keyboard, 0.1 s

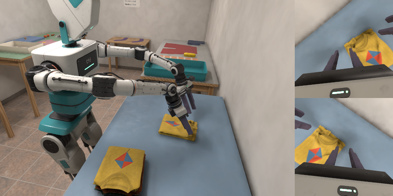R 228 608 773, 47 88 1, 20 -9 -98, 44. L 284 605 959, 39 89 -23, -65 9 -75, 44. Base. Camera 691, 1 49 87, 100 -3 0

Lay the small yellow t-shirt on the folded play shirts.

R> a2 i2 e3 L> a3 f1 k1 q3 j1
